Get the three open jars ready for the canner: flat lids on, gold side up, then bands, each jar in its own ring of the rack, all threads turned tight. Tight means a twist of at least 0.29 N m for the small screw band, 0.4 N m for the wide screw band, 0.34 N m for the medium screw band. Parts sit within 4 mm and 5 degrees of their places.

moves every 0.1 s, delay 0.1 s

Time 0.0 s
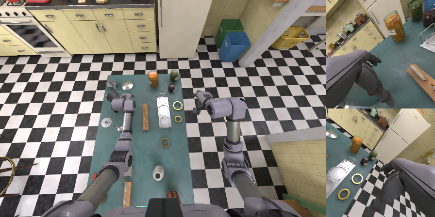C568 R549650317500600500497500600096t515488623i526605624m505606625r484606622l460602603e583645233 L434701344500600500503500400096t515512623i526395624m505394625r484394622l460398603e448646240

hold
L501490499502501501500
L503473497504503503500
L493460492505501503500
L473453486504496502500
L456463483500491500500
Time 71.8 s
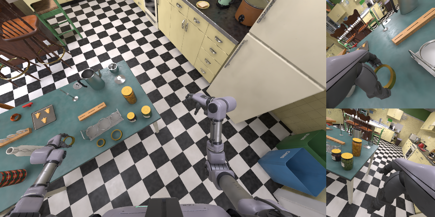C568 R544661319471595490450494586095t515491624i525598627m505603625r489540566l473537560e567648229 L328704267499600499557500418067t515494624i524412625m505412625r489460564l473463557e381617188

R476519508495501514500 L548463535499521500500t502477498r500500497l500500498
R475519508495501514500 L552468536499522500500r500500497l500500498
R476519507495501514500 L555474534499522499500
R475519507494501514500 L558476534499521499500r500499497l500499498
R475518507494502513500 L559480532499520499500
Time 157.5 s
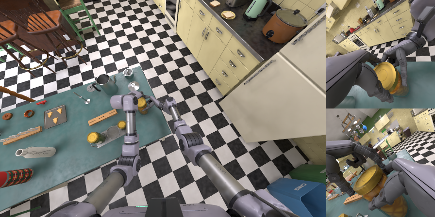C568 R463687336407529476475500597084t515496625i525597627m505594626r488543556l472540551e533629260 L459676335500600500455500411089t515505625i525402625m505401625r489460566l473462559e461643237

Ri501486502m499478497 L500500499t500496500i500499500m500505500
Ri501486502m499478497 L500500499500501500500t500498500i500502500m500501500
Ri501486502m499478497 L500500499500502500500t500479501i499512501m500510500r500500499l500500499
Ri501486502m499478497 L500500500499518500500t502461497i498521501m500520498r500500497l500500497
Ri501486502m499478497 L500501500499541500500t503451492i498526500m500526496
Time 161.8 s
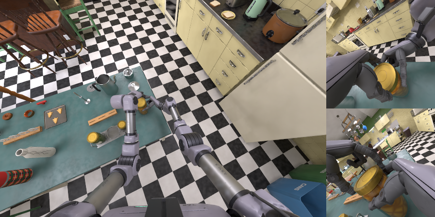C568 R462687336407529476475500597084t514496625i525597627m505594626r488543556l472540551e533629260 L459676335500600500455500411083t515502624i525404625m505404625r489460566l473462559e461643237

Ri502487502m498478497 L500501500500520500500t501473500i499516501m500516499r500500498l500500498
Ri502487502m498478497 L500501501500537500500t503456495i498525500m500525497r500500497
Ri502487502m498478497 L499500501499547500500t504449492i498526500m500526496r500500497l500500497
Ri502487502m498478497 L499500501499550500500t503448491i498526499m500526496r500500497
Ri502487502m498478497 L499501501500550500500i498526499r500500497l500500498
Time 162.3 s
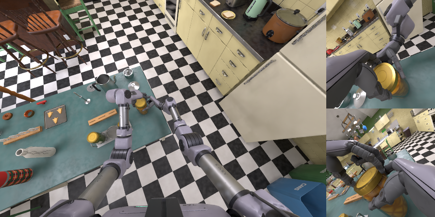C568 R462687336407529476475500597084t515496625i525597627m505594626r488543556l472540551e533629260 L459676335500600499416499445078t515500624i525407625m505407625r489460562l473462557e452640245

Rt505553494i502487502m498478497 L500501501500549500500i498526499l500500498
Ri502487502m498478497 L501500500499541500500t504449490i498526499r500499497l500500498
Ri502487502m498478497 L501500500499533500500
Ri502487502m498478497 L501500500499529500500r500499497l500499498
R501500500500499500500i502487502m498478497 L501500499499527500500
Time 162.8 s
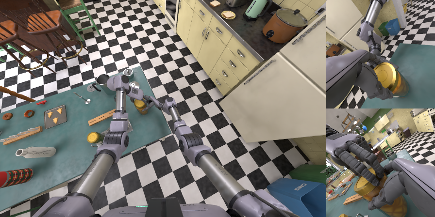C568 R462687336407529477476500597084t516496625i525597627m505593625r488543556l472540551e533629260 L459676335499600500401499515078t519499625i525406625m505407625r488459558l473462554e447629263

R500500500500500500500t503553495i502487502m498479498 L500500500500495500500t496449490i498527499r500499498l500499498
Rt502554494i502488502m498479498
Ri502488502m498479498
Rt502552494i502487502m498478497 Lt505449491i498526499r500499500l500499499
Ri502487502m498477497
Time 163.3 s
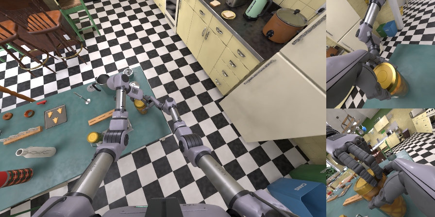C568 R462687336407529478477500597082t516498625i525597627m505594626r488543556l472540551e533630259 L459676335499600500401499515078t512499624i525407625m505407625r488458556l472461552e447627264

Ri502487502m498477497 L502500500500502500500
Ri502487502m498477497 L502500500500508500500
Ri502487502m498477497 L502500500500514500500
Ri502487502m498477497 L503500499500518500500
Ri502487502m498478497 L502500498500519500500
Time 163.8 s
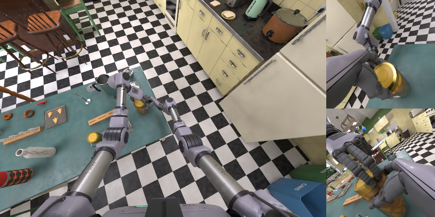C568 R462687336407529479477500597083t516498625i525597627m505594625r488543556l472540551e533630259 L459676336500600500404500527078t518500624i525407625m505408625r488457556l472460551e448625267

R500500500500500500500t501552494i502488502m498478497 L500500499500495500500
Ri502488502m498479498 Lt495448490i498526499m500522496
Ri502488502m499479498
R500500499i502488502m499478498
Ri502488502m499478498
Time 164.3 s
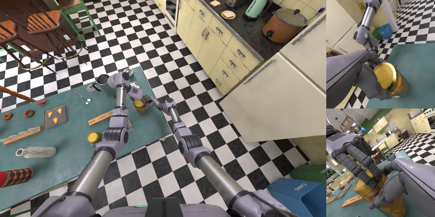C568 R462687336406529480479500598082t515498625i525596627m505593625r488543556l472540551e533630258 L458676336499600500403499525078t514500624i525407625m505408625r488457556l472460551e448625267

R500500500500500500500t501551494i502488502m499478497 L502500499
R500500500i502487502m499477497
Ri503487502m499477497
Ri503487502m499477497
Rt500536499i502491502m499484499 Lt504449490i498526499m500524496
R500500499500498500500t500510501i501498500m500495500
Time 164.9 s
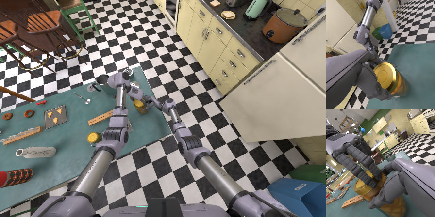C568 R462687337406529481480500598082t515498625i525597627m505594626r488543556l472540551e532631257 L458676336500600500403499525078t513500624i525407625m505408625r488457556l472460551e447625267

R500500498t500499500i500501500m500501500
R501500498500498500500i500501500
R500500498m500501500 L502500499500502500500
R500500499499499500500t500500501i500501500
R502499500t500498500m500503501
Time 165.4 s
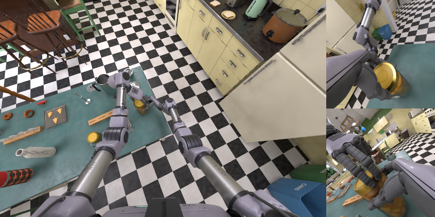C568 R462687336407529479478500598086t515496625i525598627m505596625r488543556l472540551e533630258 L459676336500600500404500526078t514500624i525407625m505408625r488457556l472460551e448625267

R509497502t500494498i500503499m500508500r500499503l500499503
R517495504501499500500t500494498i501506498m500511499r500499505l501498505 L501499500
R523493505t500495498i501507498m500507499r500499506l501498506 L500493501500498500500t506449491i498526499
R528491505501499501500t500497499r500499506 L495484500500495500500
R533488502500499502500t500498500r500499505l500499503 L482470499500488500500
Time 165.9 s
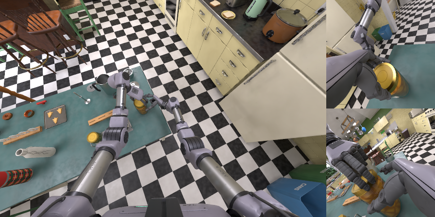C568 R470685337407529478477500597096t515489623i526603625m505607625r488541561l473538557e535632256 L459676335500600500403500525078t513499624i525407625m505407625r488457556l472460551e448625267

R539484502499499503500l500500502 L468458497500481501500
R543482499 L454450491500478501500
R545481497500501502500l500500501 L447450483500480500500
R545480494500502501500r500500501 L445455476500485500500
R545479492500503499500 L445459470500491500500t507449490i498526499
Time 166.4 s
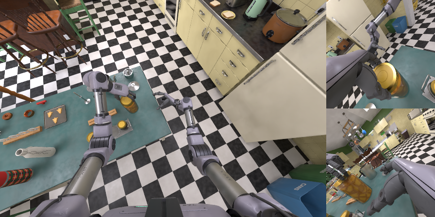C568 R491676337406526478477500597096t515488623i526606624m505607625r489540565l473538559e546640248 L439655330500600500400500493078t513499624i525407625m505407625r488457556l472460551e431631259

R543478491500504497500 L449463465500498500500
R543477491500505497500 L452466460500503499500
R542476490500506496500 L455471453499508499500
R542476489500508494500 L459479448499513500500
R542475488501509493500 L466496444499517500500
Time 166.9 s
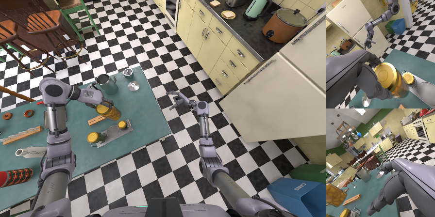C568 R515665332406533487486501599096t515488623i526606624m505607625r489540566l473538559e559646234 L414639308500600500400500496078t515499624i525406625m505407625r488457556l472460551e394624240

R541476488501508493500 L474517447499518499500
R541477490501508493500 L484538461500514499500
R538479492501507493500 L491550477500509499500
R531483494501506495500 L496547490500505499500
R523487496501504497500 L499535497
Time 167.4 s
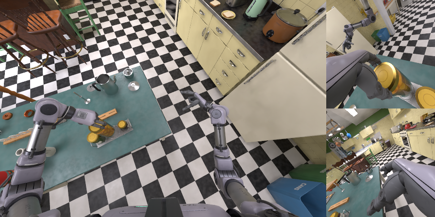C568 R536653326411545500501501600096t515488623i526606624m505607625r489540566l473538559e575647221 L404656288500600499402500520078t516499624i525406625m505407626r488457556l472460551e377614217

R515492497500502498500 L498519501t502449490
R509495498500501499500 L498508501
R504497500 L499500501
L499497501500500501500
Lt506449490
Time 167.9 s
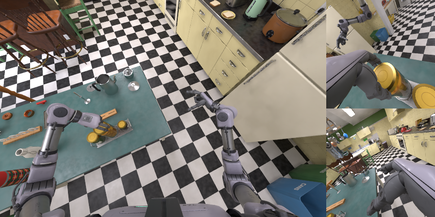C568 R542650325412548504504500600096t515488623i526606624m505607625r489540566l473538559e584645218 L404665287500600500402501521078t514499624i525406625m505407626r488457556l472460551e383621216

hold
hold
hold
hold
hold
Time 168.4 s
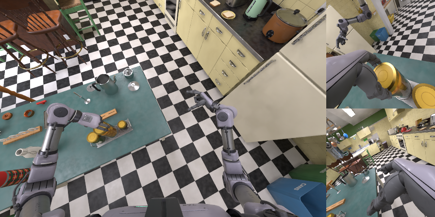C568 R542650325412547504504500600096t515488623i526606624m505607625r489540566l473538559e584645218 L404665287500600500402500521078t515499624i525406625m505407626r488457556l472460551e383621216

hold
hold
hold
hold
L500502502
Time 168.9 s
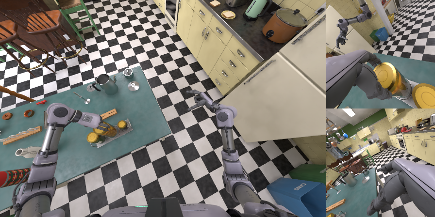C568 R542650325412547503504500600096t515488623i526606624m505607625r489540566l473538559e584645218 L404665287500600500402500521078t515499624i525406625m505407626r488457556l472460551e383621216

L500508502
L500509502
L499505501t506449490
L499501501
hold
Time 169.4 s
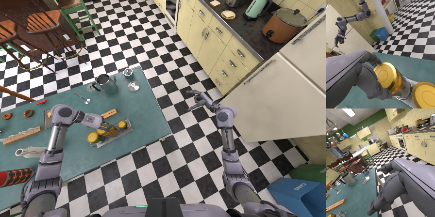C568 R542650325412547504504500600096t515488623i526606624m505607625r489540566l473538559e584645218 L404670288500600500402500521078t516499624i525406625m505407626r488457556l472460551e386624217

hold
hold
hold
hold
L499495501
L499495502
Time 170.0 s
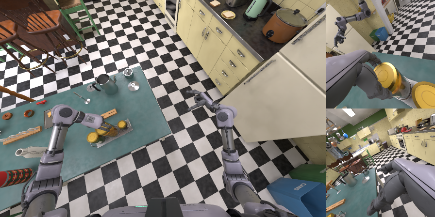C568 R542650325412547503504500600096t515488623i526606624m505607625r489540566l473538559e584645218 L404670288500600500402500521078t516499624i525406625m505407626r488457556l472460551e386624217

L499495502
hold
hold
L499502500
L500508500501500500500
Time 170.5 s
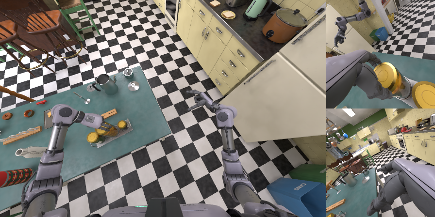C568 R542650325412547503504500600096t515488623i526606624m505607625r489540566l473538559e584645218 L404670288500600500402500521078t516499624i525406625m505407626r488457556l472460551e386624217

L500509500
L500505500
R499500501 L499503501
L499502501
hold
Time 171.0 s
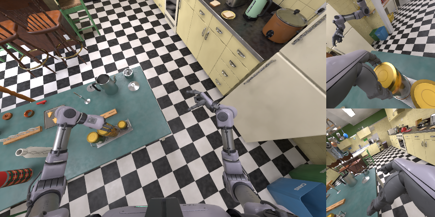C568 R542650325412547504504500600096t515488623i526606624m505607625r489540566l473538559e584645218 L404675288500600501402500521078t517499624i525406625m505407626r488457556l472460551e389627217

L500500500
hold
hold
L500496500
hold
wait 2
